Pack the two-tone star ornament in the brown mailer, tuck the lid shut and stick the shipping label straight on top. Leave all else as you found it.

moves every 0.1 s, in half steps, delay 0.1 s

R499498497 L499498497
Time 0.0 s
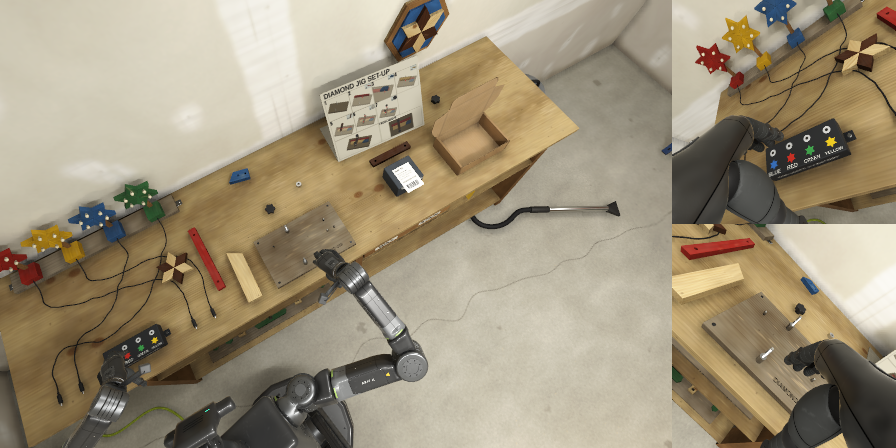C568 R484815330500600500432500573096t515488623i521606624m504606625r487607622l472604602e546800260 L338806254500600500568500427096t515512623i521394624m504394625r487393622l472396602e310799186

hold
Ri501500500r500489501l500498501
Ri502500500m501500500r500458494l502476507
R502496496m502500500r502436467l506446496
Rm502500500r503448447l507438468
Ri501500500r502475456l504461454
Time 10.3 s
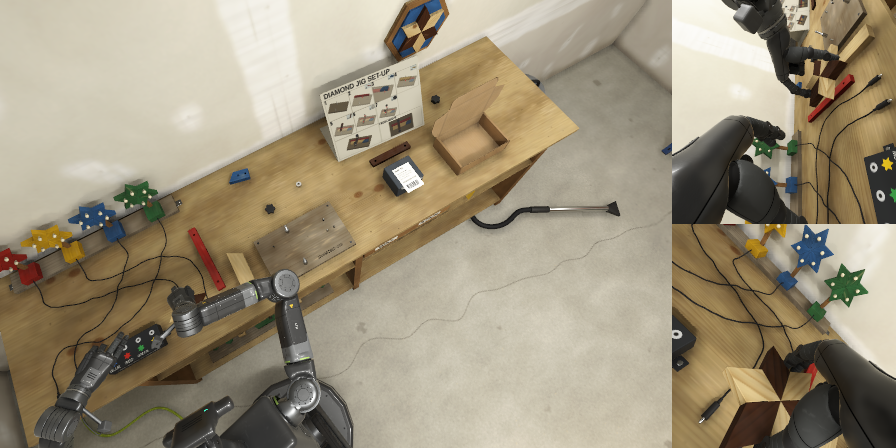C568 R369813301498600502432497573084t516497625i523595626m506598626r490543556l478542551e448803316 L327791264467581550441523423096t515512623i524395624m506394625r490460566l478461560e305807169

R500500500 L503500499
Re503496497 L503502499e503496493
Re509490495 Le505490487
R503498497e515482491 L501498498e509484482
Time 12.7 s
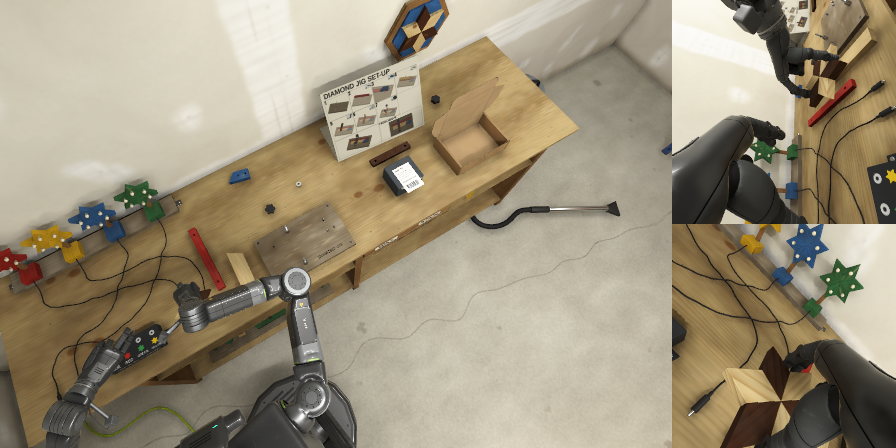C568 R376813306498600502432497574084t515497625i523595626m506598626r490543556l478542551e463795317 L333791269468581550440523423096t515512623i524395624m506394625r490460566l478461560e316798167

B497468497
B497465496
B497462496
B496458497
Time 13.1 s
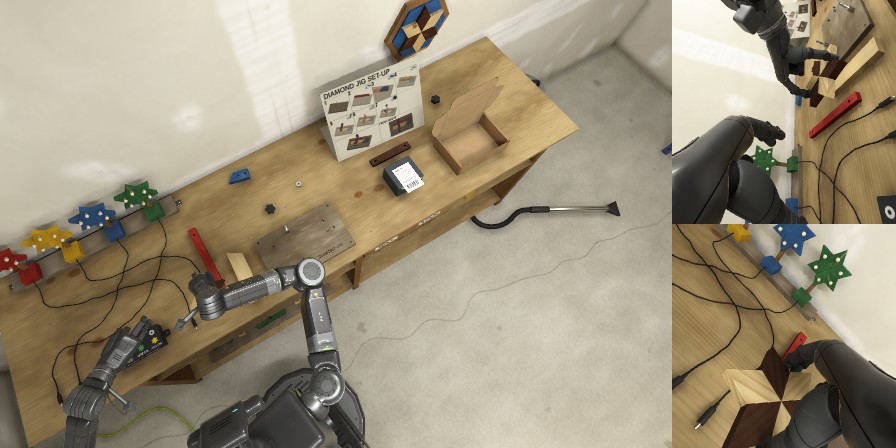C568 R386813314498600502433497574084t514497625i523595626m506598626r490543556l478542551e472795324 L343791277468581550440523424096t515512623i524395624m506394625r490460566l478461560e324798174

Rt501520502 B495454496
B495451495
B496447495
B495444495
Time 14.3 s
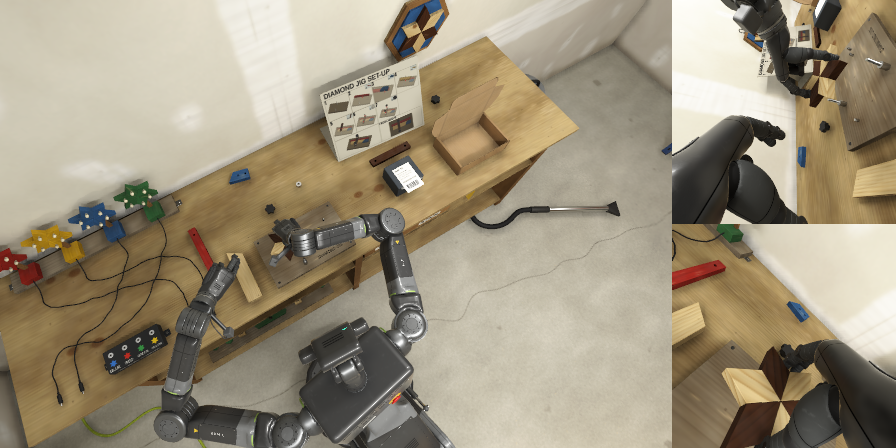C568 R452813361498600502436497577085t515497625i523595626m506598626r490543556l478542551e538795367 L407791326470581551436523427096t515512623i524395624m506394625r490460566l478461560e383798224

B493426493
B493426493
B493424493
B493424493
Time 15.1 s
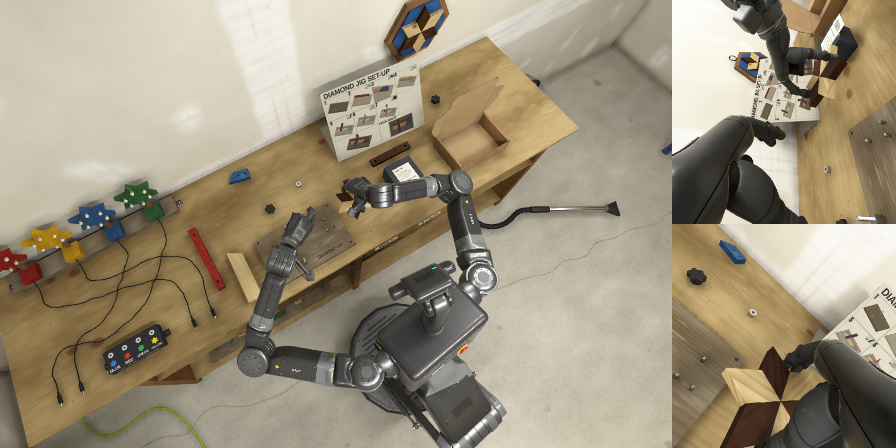C568 R511813399498600502440497580085t515497625i523595626m506598626r490543556l478542551e597795401 L465791366473581553433523429096t515512623i524395624m506394625r490460566l478461560e437798265

B493425494
B493426494
B493427493
B494429493
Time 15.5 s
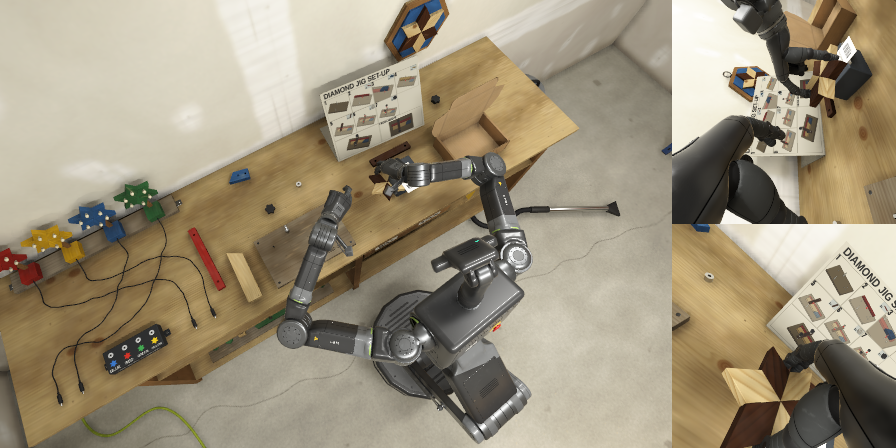C568 R542813417498600502441497581085t515497625i523595626m506598626r490543556l478542551e628795418 L495791386474581553432523431096t515512623i524395624m506394625r490460566l478461560e465798285

B494431494
B494434494
B494436494
B494437494
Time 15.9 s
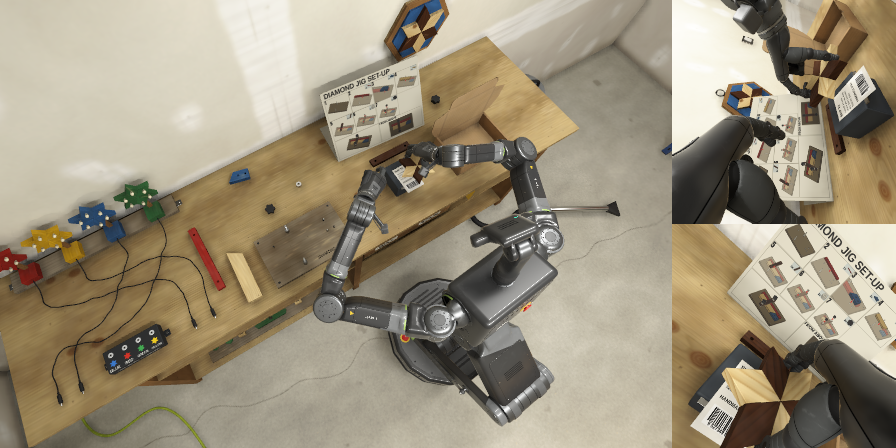C568 R570813434498600502443497582085t515497625i523595626m506598626r490543556l478542551e656795432 L523791403475581553430523432096t515512623i524395624m506394625r490460566l478461560e490798303

B494439494
Rt500520501 B495443495
B495446495
B495448495
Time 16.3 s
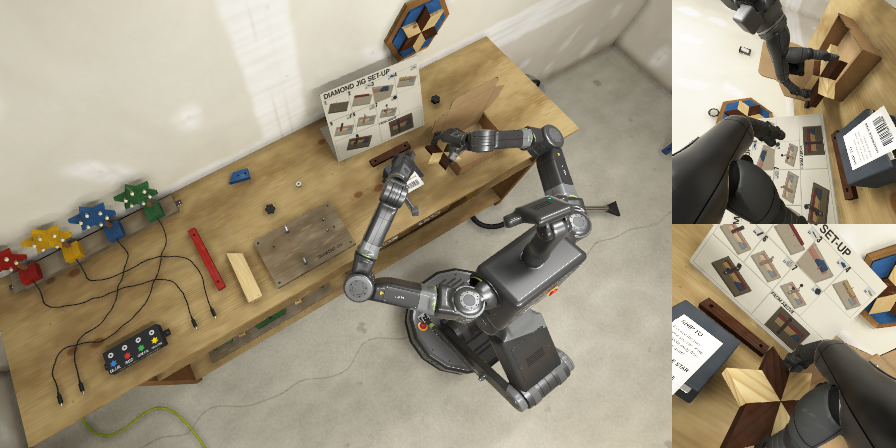C568 R596813448498600502444497583085t515497625i523595626m506598626r490543556l478542551e681795445 L548791418475581554429523433096t515512623i524395624m506394625r490460566l478461560e513798318

B496452496
B496456496
B496459496
B497463496
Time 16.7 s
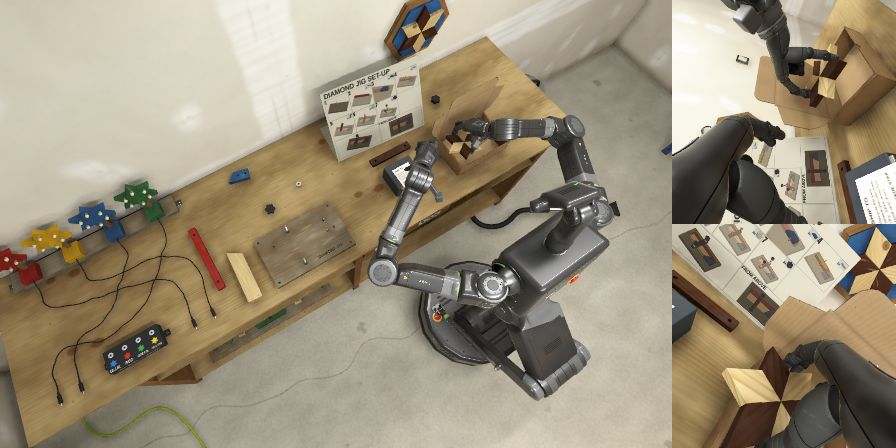C568 R618813460498600502446497584084t515497625i523595626m506598626r490543556l478542551e705795456 L569791430476581554428523434096t515512623i524395624m506394625r490460566l478461560e535798332

B498467497
B498471498
B497475498
B498479498
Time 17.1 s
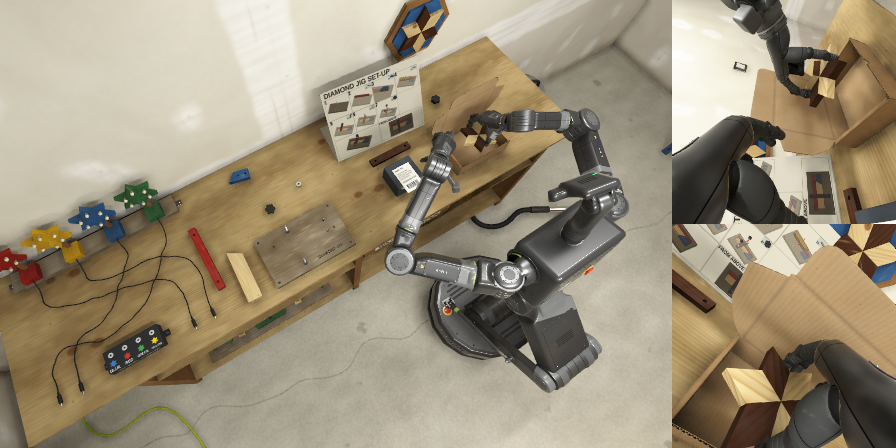C568 R630813466498600502446497584084t515497625i523595626m506598626r490543556l478542551e715795461 L581791437477581554428523435096t515512623i524395624m506394625r490460566l478461560e545798338

B498483498
B499487499
B499492499
B500496500
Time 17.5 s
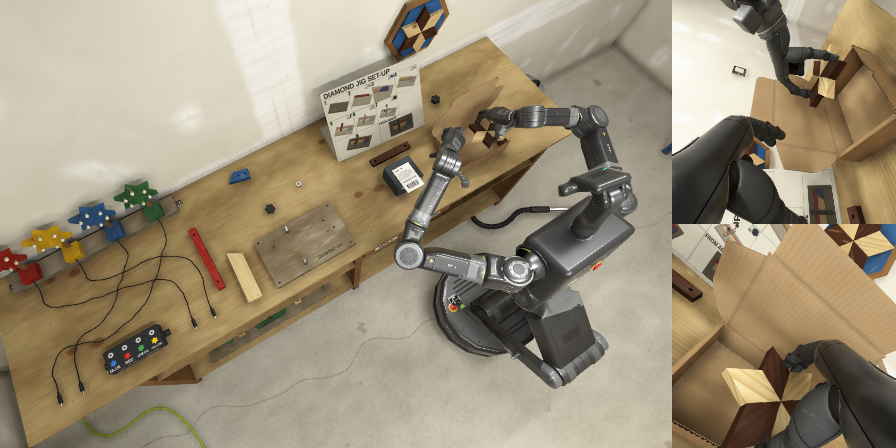C568 R637813470498600502447497585084t515497625i523595626m506598626r490543556l478542551e723795464 L588791441477581555427523435096t515512623i524395624m506394625r490460566l478461560e552798342

hold
hold
hold
hold
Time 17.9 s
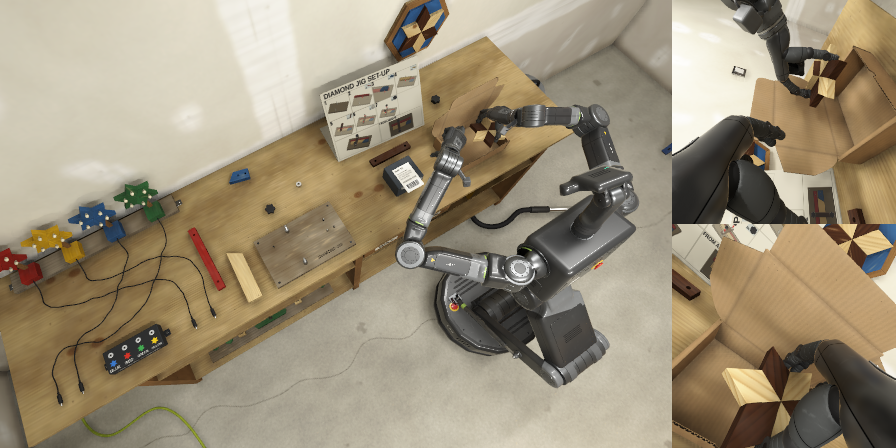C568 R638813470498600502447497585084t515497625i523595626m506598626r490543556l478542551e724795465 L589791441477581555427523435096t515512623i524395624m506394625r490460566l478461560e552798343

hold
R487532512500502500500
R471568525500504500500
R471596525
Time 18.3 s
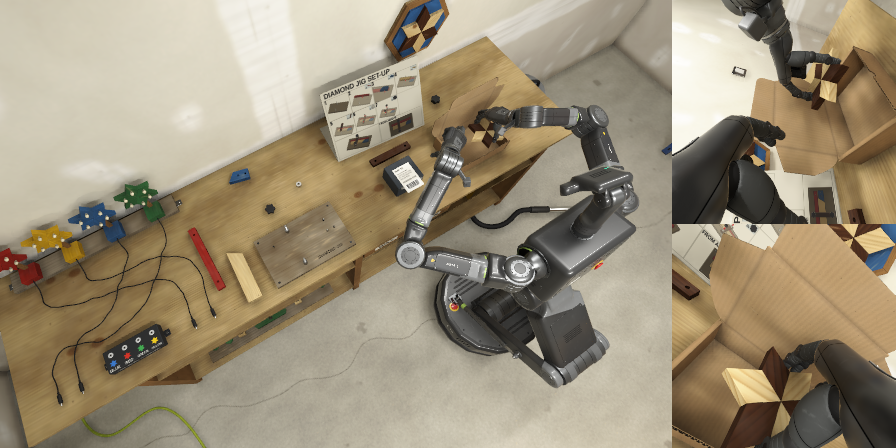C568 R636817472498600502447497585084t515497625i523595626m506598626r490543556l478542551e723796465 L589791441477580555427523435096t515512623i524395624m506394625r490460566l478461560e552798343

R481598516500502500500
R491602505e506550496
R497596501e509546495
R500570500e509534495
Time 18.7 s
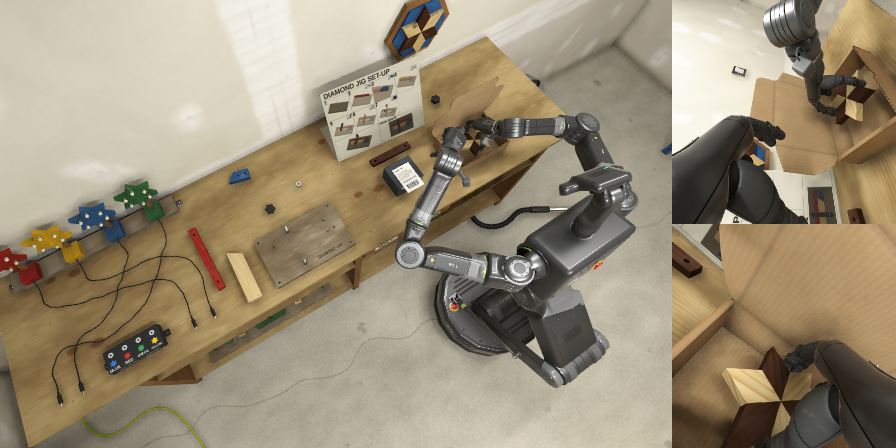C568 R632838475499600502449498586084t515497625i523595626m506598626r490543556l478542551e722806464 L589791441477581555427523435096t515512623i524395624m506394625r490460566l478461560e552798343

R501540498
R501522498
R503520499t499515502i501491501m499492500
R503512499t500505501i500497501m500497500
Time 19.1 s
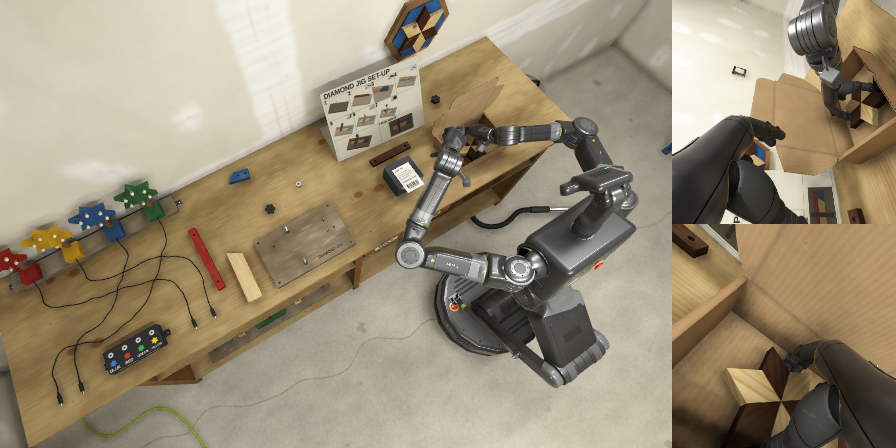C568 R632847475499600502449498586084t515497625i523595626m506598626r490543556l478542551e723811463 L589791441477581555427523435096t515512623i524395624m506394625r490460566l478461560e552798342

Rt500499500i500501500m500501500
Ri500502500m500502500
Rt500499500i500502500m500502500
Rt500498500i500502500m499502500
Rt501497500i500502500m499503500
hold
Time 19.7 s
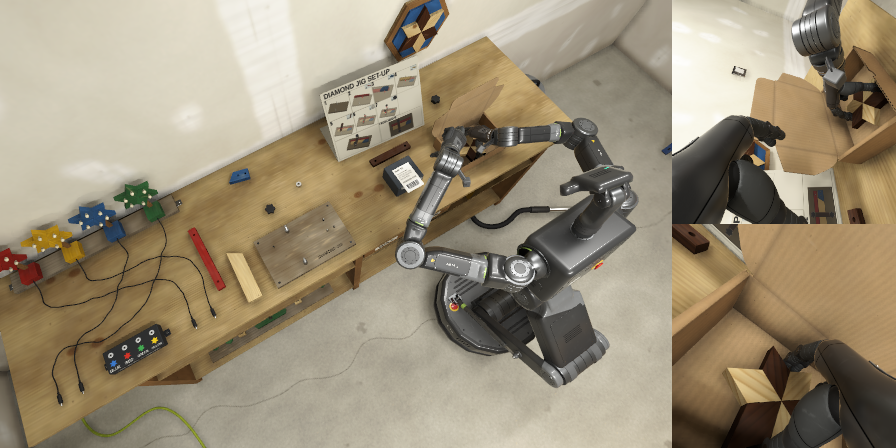C568 R632848475499600502449498586091t515493624i523598626m506601626r490543556l478542551e724812463 L589791441477581555427523435096t515512623i524395624m506394625r490460566l478461560e552798342

Rm500501500
hold
hold
R503450499i500503500r500500503l500500502 L501496503503508503500t500495501i500509501m500506500
R507404499501496498500r500500504l501498505 L500496506505518509500t500489501i500514501m500511500
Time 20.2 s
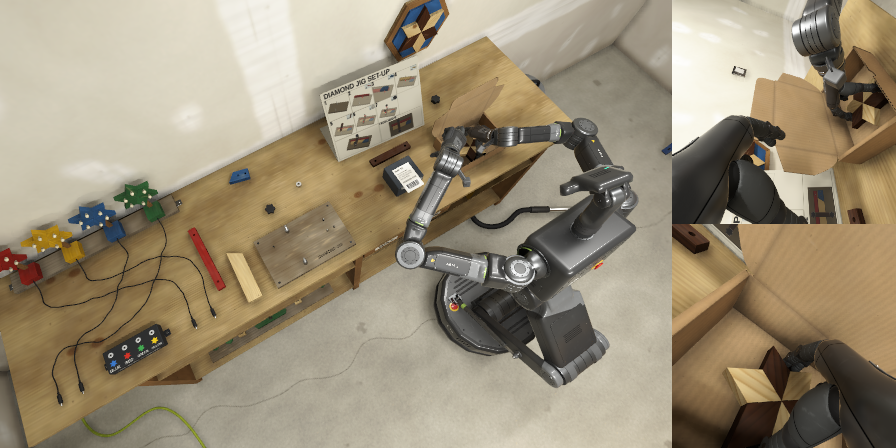C568 R632845475499600502449498586095t515492624i523600626m506602626r490543557l478542552e723811463 L589791442477580555426523437096t515511623i524397625m506395625r490460566l478461560e552798343

R515376495503490499500t500499500m501500500r501496505l501497504e501436509 L500496511506522511500t500489501i500514500m500512500
R524384495505484498500t500503500i500497500m501498500r500497508l501498506 L500496511506522511500t500487500i500511500m500512500
R536390502515470500500t500509500i500491500m500492500r500498506 L500496511505522509500t500488500i500512500m500512500
R547402511523456501500t500512501i500490500m500489500 L500496511505522509500t500487500i500506500m500512500
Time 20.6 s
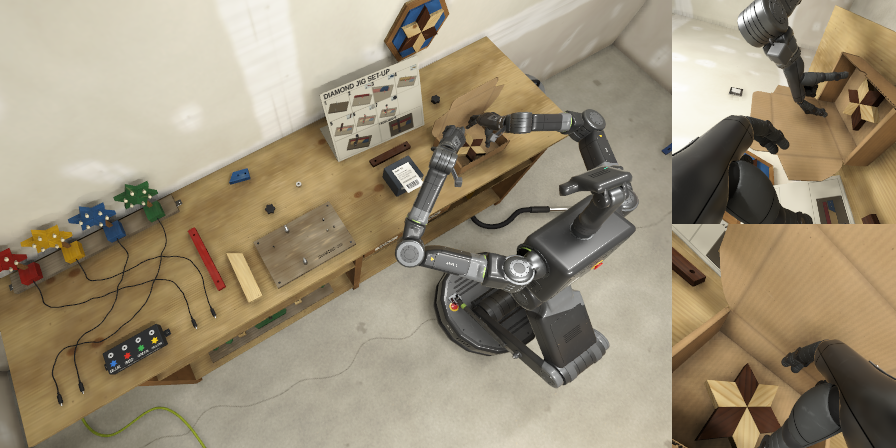C568 R635824474499600505441496581094t515492624i523600626m506601626r490540564l478539557e724802465 L589791444480577561417520448072t515498624i524412625m506409625r490460566l478461560e553800344

R551418523528446501500t500509500i500490500m500489500 L501496513506522511500t500494500i500505500m500505500
R548434535530442501500t499507499i500489500m500489500 L502496516506522511500t500495500i500502500m500505500
R544446541532440502500t499508499i500490500m500488500 L502496516506522511500t500497500i500503500m500502500
R540452544533438503500t500509500i500497500m500495500 L501498518505522509500t501486499i499508500m500507499r500499498l501500498
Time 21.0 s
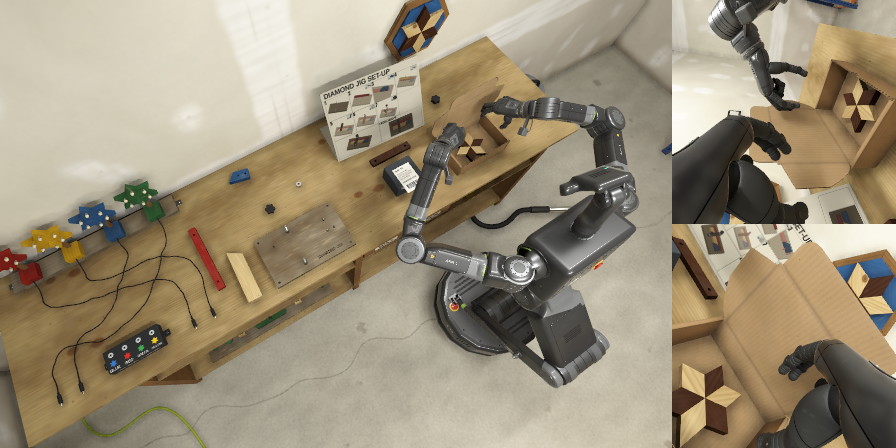C568 R644809481493597524416482551067t515505625i523586626m506587626r490540566l478539559e739797464 L589790447485573567408516463055t515488624i524419625m506418625r490460566l478461560e554801348

R537456543532440500500t500503500i500496500m500495500e565500483 L503496519505522509500t500499500i500501500m500501500r500499500l501500500
R535460542532440500500t500503500 L504498521506522511500i500498500r500500501
R530464538532440502500t500501500i500499500 L504496523506522511500l500500501
R524472536532440502500t500509499i500496499m500495499r500501498l501500499 L505498526505522509500i500498500
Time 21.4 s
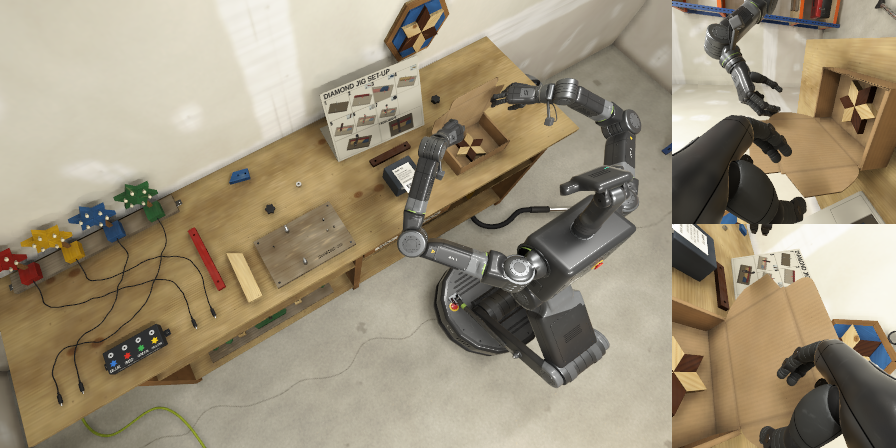C568 R651800490479590539404474506055t515511625i523581626m506581626r490540566l478539559e752797461 L589790452491569572403510479050t515485624i524421625m506420625r490460566l479461560e556802353

R518476535534440501500t500499500i501500500m500499500r500501500l501500500 L507498531505520509500
R515478532534438501500t500507499i500495499m500497499r500500499 L508500533505518509500
R509480530534438501500t500497500i500501500m500502500r500500501 L512500535505518509500
R507482526532438500500m500502500 L512500535505516509500
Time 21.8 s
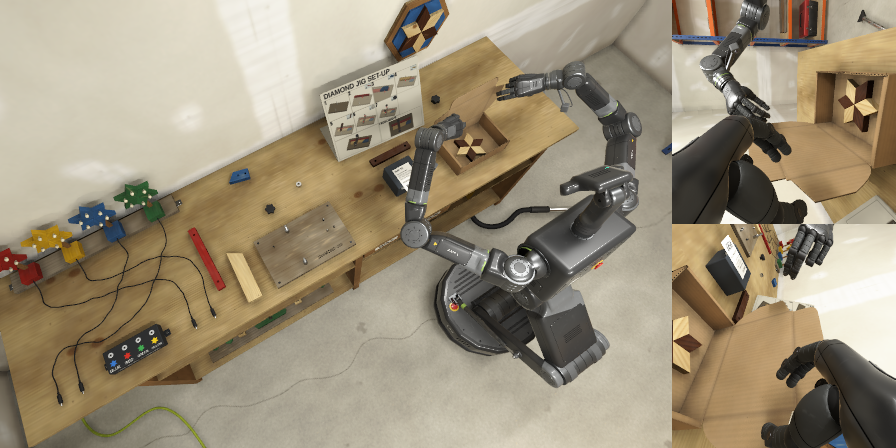C568 R654795498459579545411477460047t515516624i524578625m506578625r490540565l479539559e754799460 L591790459498566575400505493052t515486624i524420625m506420625r490460567l479461560e559801361

R501486524532440500500 L513500538504512506500
R499488523532440500500 L514500536503508503500
R496490520530446501500 L513500531501504503500
R496490516527454502500 L511500526501502503500
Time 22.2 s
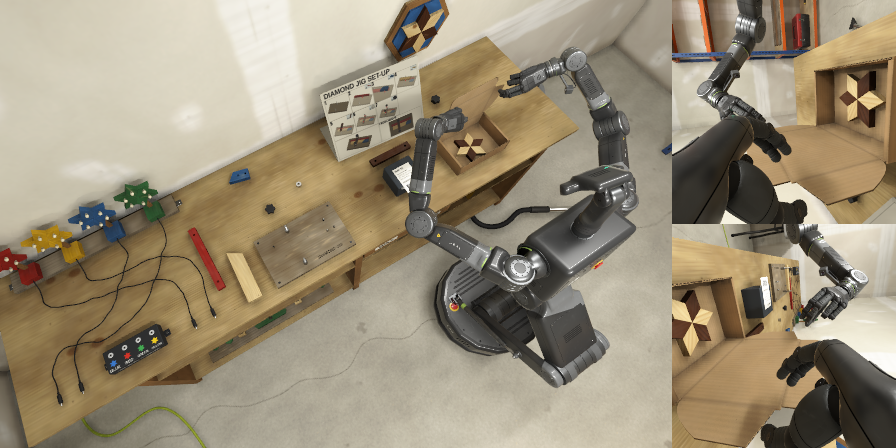C568 R654792503440569540437489423052t515513624i523580625m506580625r490541566l479539559e746801462 L594791467502565576400501501052t515486624i524420625m506420625r490460567l479461560e564799369

R496492509519466501500 L510500519502502501500
R498494504513478499500 L506500511502502501500
R498496499
R499498497503498499500
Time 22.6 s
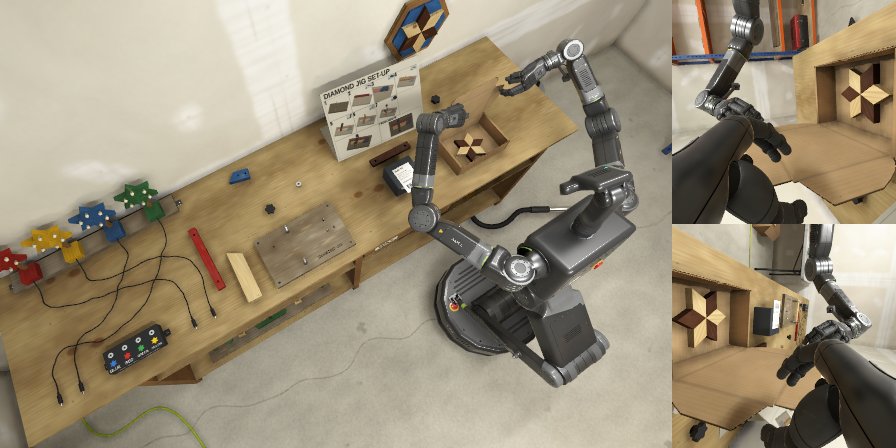C568 R653791505431564534455499411052t515513624i523580625m506580625r490541566l479539559e738798464 L595791471502564576400500503052t515486624i524420625m506420625r490460567l479461560e567798373

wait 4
R499498497
L498496495
hold
R499498497
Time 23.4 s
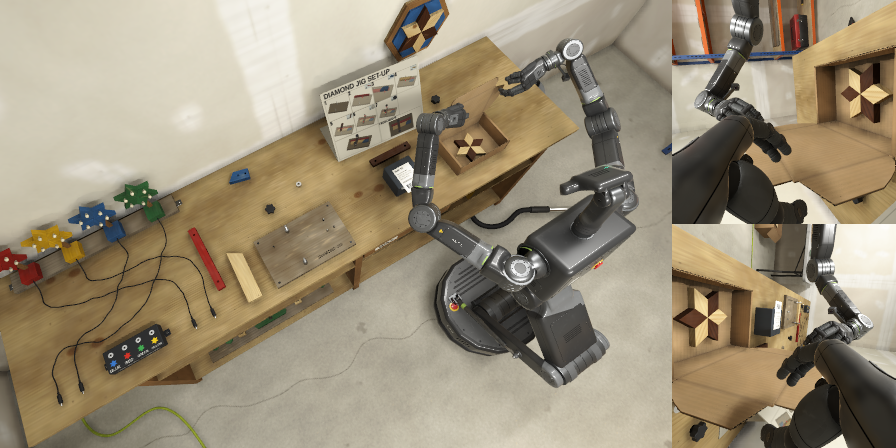C568 R653791505431564534455499411052t515513624i523580625m506580625r490541566l479539559e737798464 L595791471502564577400500503052t515486624i524420625m506420625r490460567l479461560e567798373

L501498498
hold
R497500497 L500500500
R488510502500496500500e486496503 L500512511500504500500
R477522508502492501500e475498503 L501524524500508500500
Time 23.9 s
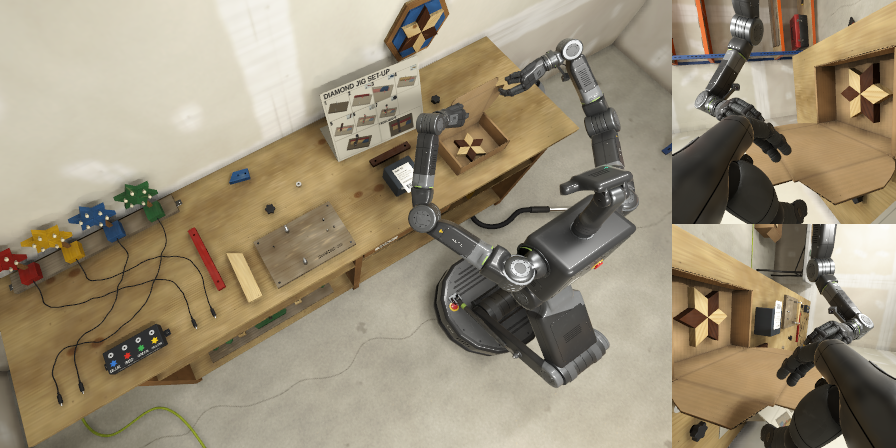C568 R652791505431564534455499411052t515513624i523580625m506580625r490541566l479539559e737798464 L595791471502564577400500503052t515486624i524420625m506420625r490460567l479461560e567798373

R469530513502490501500 L504532534502510501500
R469532511503492499500 L504532532502508501500
R481532505 L501534518502502501500
R494530500500506500500 L500532504500494500500e496516494
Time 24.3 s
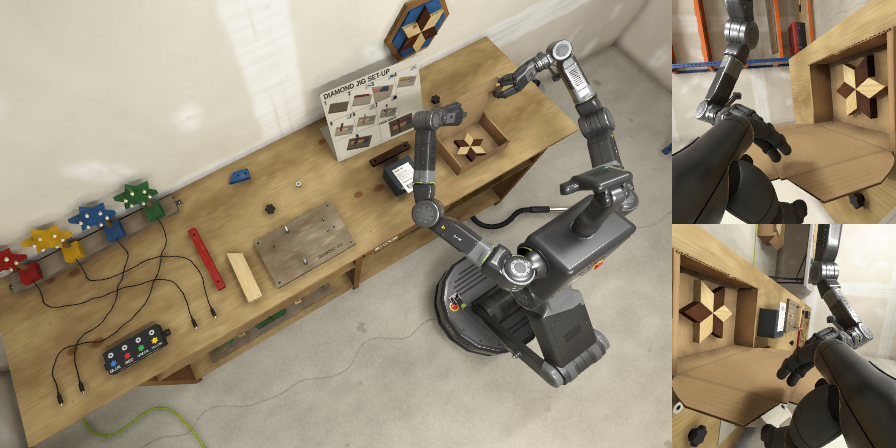C568 R646798508430564530461500408052t515513624i523580625m506580625r490541566l479539559e731799465 L596798478507564577400500509052t515486624i524420625m506420625r490460567l479461560e571800378

R498520495500518500500 L503520497500482500500
R501506492500528500500 L505506493500472500500
R500498489502532501500 L507500492500468500500
R501498487500534500500 L507500492500466500500
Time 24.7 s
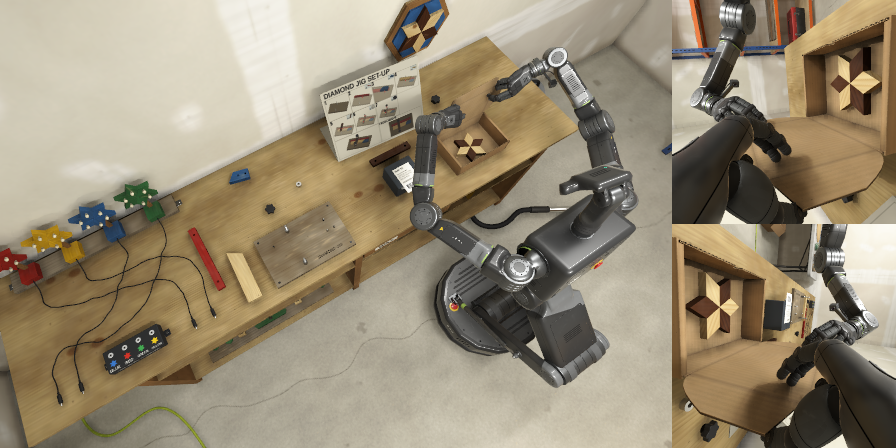C568 R646802508433564538451500413052t515513624i523580625m506580625r490541566l479539559e735803464 L596802478498564577400500498052t515487624i524420625m506420625r490460567l479461560e569803375

R498500488500532500500 L507500494500468500500
R498500488499528502500t501501500 L507500494503472499500m500501500
R496500488499528502500t502502500e528498494 L509500495503472499500
R496500488500528500500t503503500 L510500497500472500500t503498500m500501500
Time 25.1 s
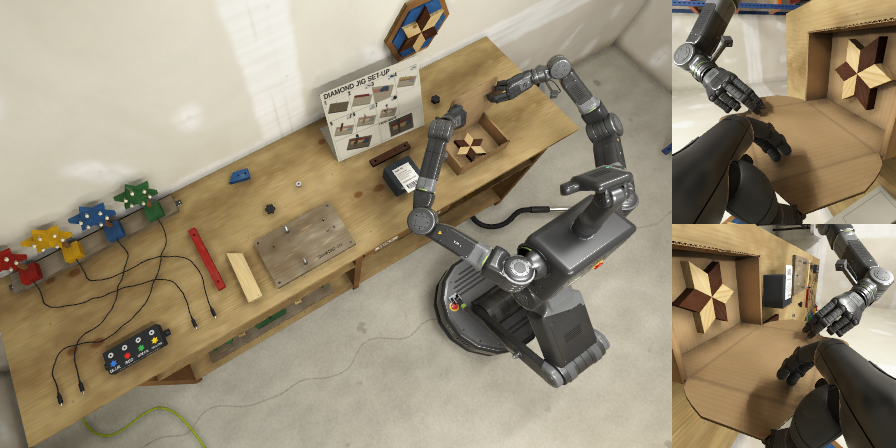C568 R646802507443564552433500426054t513511624i523580625m507581625r490541566l479539559e743805463 L597802477481564575403500476054t513488624i524420625m506419625r490460567l479461560e566803371

R496500488500526500500t505503500 L510500497500474500500
R494502489500524500500t505504500 L510502497500474500500t505497500
R494502489500526500500t506504501 L510502497500474500500
R493502486500526500500m499501501 L513502499500474500500t506497501
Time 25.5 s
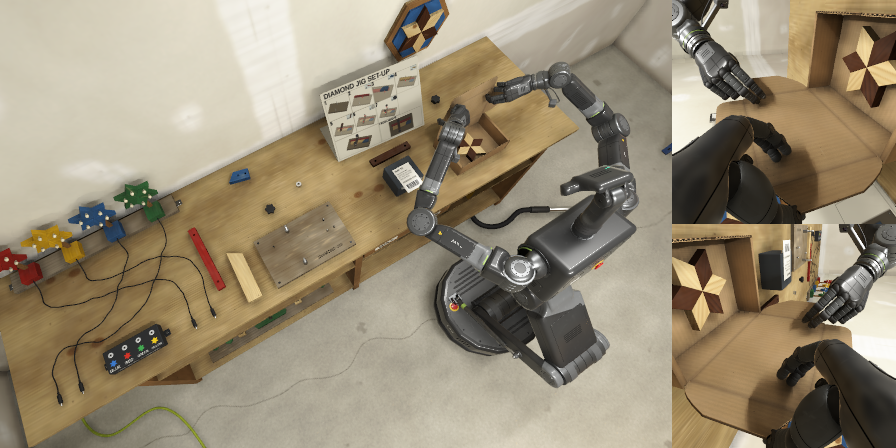C568 R646802505453564561421500439053t512512624i523580625m507579625r490541566l479539559e747803462 L599802477468564570409500459053t512488624i524420625m507420625r490460567l479461560e565801370

R488504482500530500500t507503501 L519504501500472500500m499499501
R480506479500532500500m499502501 L524506503500468500500t506497501e513484520
R475506477499528502500m499504501 L529506508501470498500t507496500m499496502
R472506478499522502500t507504500m499505502 L530506512501478498500
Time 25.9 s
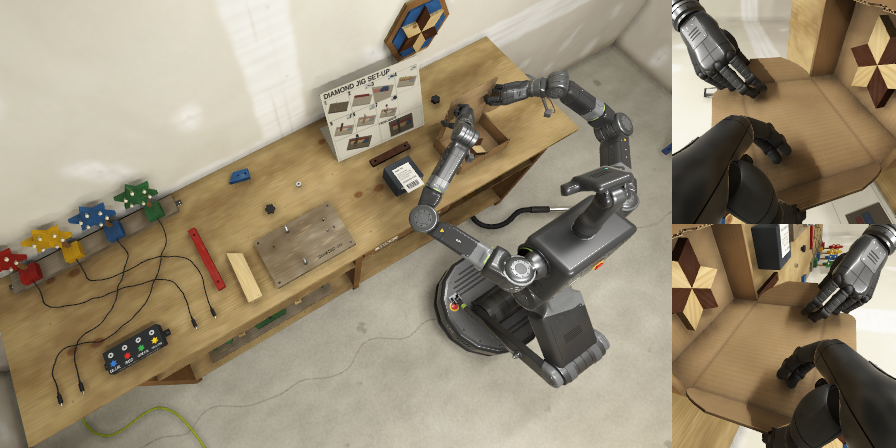C568 R645802503466564569410501456051t513513625i523580625m506577625r490541566l479539559e748802462 L602802477455564563418499442052t513488625i524420625m506423625r490460567l479461560e566799372

R479506483500514500500t507504500m500505502 L524506510500488500500t507495500m500495502
R490502492500502500500m500505501 L509504504500496500500t505496500m500496501
R512494507500476500500 L489496491500518500500
R531484524498454499500t502505499m500503500 L470488483500538500500t503495500m500497500
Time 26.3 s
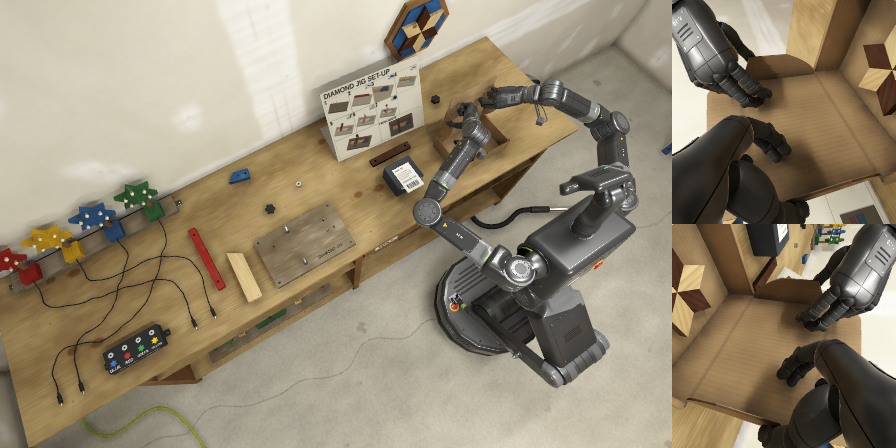C568 R642804500473564572406500465054t518512625i523580625m506581626r490541566l479539559e746802463 L605804478449564558425500434053t517488625i524420625m506420626r490460567l479461560e569798376

R541466527500444500500t500505499m500499499 L461476480500548500500t501495500m500500499
R537448515497448501500t498503499m501497499 L465464479501546498500m500502499
R529436492487474506500t497499500e495476502 L474452474500530494500t498499499
R518434473470504509500t496495500i500502500m500501500 L480450470501512487500t496497500i500503500m500503500
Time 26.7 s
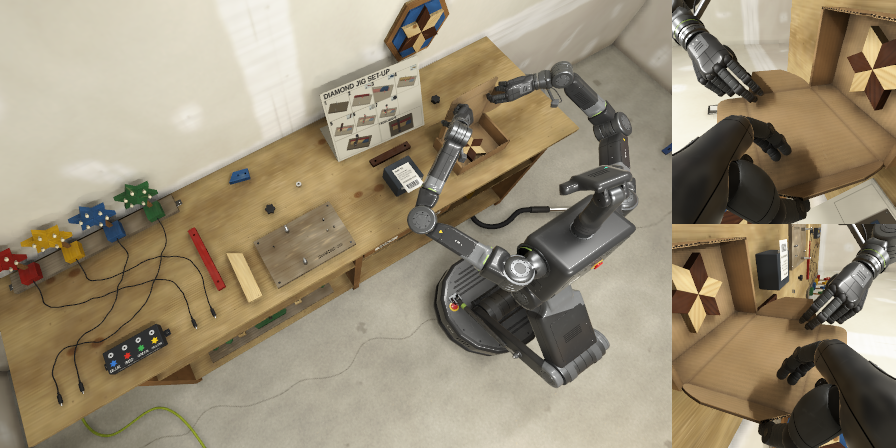C568 R648798504451565558424500435049t519517624i523580625m506582625r490541566l479539559e748802462 L600800476468564570409500459050t519483625i524420625m506418626r490460567l479461560e564799370

R509446467459524511500t497489500i500508500m500507500 L483450467501492481500t496496500i500505500m500505500
R498466469450532512500t498484500i500513500m500513500 L484460470499478476500t497497500i500505500m500505500
R491482475447534513500t499482500i500515500m500516500 L482472475499468471500i500505500m500505500
R490488477447534513500t500483500i500514501m500516500 L480482481498464467500t500496499i500502499m500502499r500500499l500500499
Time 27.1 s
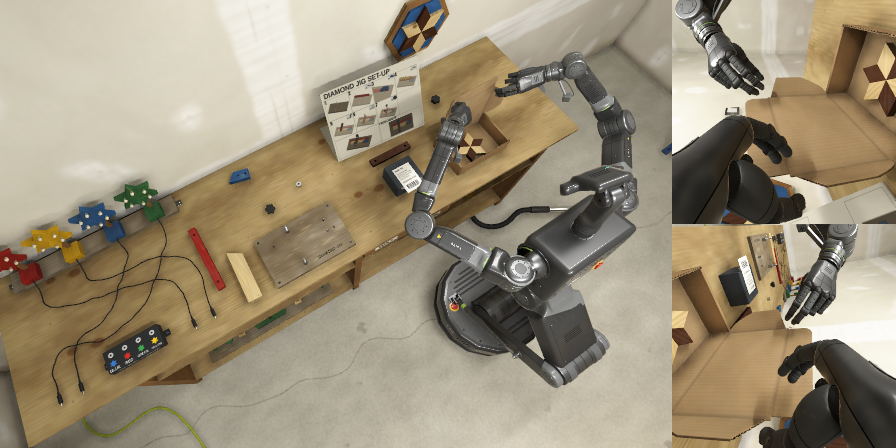C568 R650788498451574545418478446065t515507624i523587625m506587625r490541566l479539559e749798462 L597791470475567570410511457042t515480624i524424625m506423626r490460567l479461560e562797366

R489490478449534514500m500511500 L478490485499462465500t501487498i500506499m500506498r500500497l500500498
R489490478448536516500i500504500 L477494487499462465500t500498500i500501500m500502500r500500499l501500500
R486492477451538519500i500503500 L477498488499462465500t500493499i500505500m500505499r500500499l500500499
R482494475456540523500 L477500488499460465500t499508501i500498501m500499501r500500502l500500501
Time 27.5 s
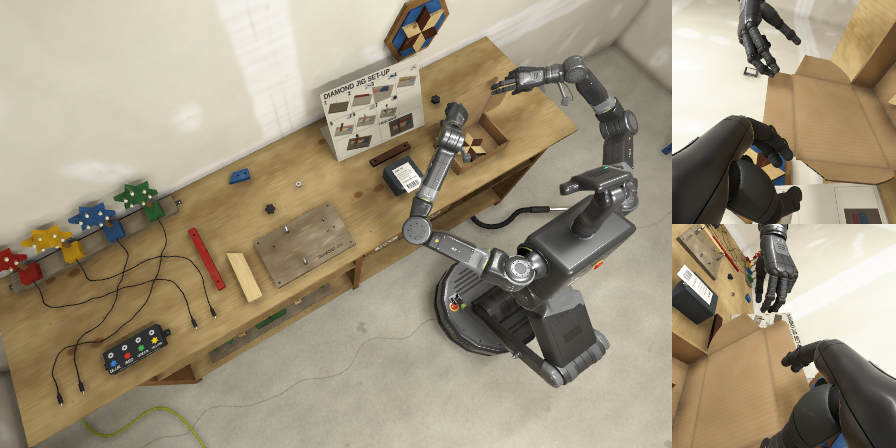C568 R648787494452583527413456480096t515490624i524601625m506603625r490541566l479539559e751798461 L592789467475574562429529436028t516472623i524429625m506428624r490460565l479461559e559798361

R477498478465544527500e528500490 L476500490499460465500r500500501
R473498476475548531500 L477502493498462467500
R470498477489546532500 L480504496498466469500
R468502478498542532500 L482508497499468471500e499504497
